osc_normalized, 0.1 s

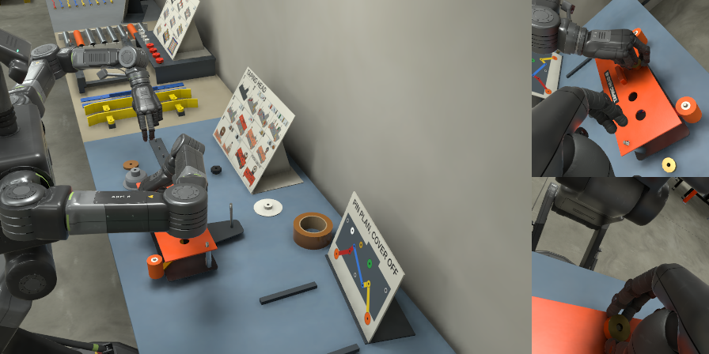R 313 -3 113, 0 -1 -100, -94 35 -1, 21, tips 11 28 124, 25 62 125, 5 67 126, -10 43 56, -22 42 51. L 351 246 238, 0 0 -100, -4 100 0, 56, tips 15 -12 124, 24 -82 125, 6 -83 125, -10 -40 66, -22 -40 59. Base. Camera 128 -1243 1063, 32 76 -56, 92 -38 1

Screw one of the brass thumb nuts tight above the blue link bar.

[-0.001, -0.001, 0.043, 0.000, 0.000, 0.000, 0.51, 0.000, 0.000, 0.000, -0.001, 0.007, 0.001, 0.000, 0.006, 0.001, 0.000, 0.000, 0.000, 0.000, 0.000, 0.000, 0.017, -0.021, -0.091, 0.006, 0.000, 0.221, -0.16, 0.000, 0.000, 0.000, 0.000, 0.000, 0.000, 0.000, 0.000, 0.000, 0.000, 0.000, 0.000, 0.000, 0.000, 0.000, 0.000, 0.000, 0.000]
